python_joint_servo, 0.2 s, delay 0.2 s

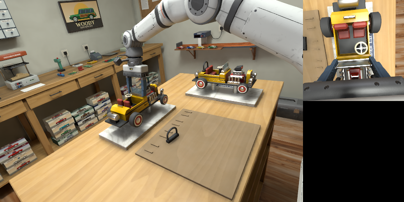R joints 11 57 53 10 72 -104, 763 -98 151, 0 17 -99, 100 0 0, 76. Torso joints 543. Camera 213 403 451, 62 -66 -43, -77 -62 -15
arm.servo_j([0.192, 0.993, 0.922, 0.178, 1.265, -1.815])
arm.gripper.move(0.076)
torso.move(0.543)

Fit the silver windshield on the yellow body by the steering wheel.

arm.servo_j([0.193, 0.993, 0.921, 0.178, 1.267, -1.816])
arm.gripper.move(0.091)
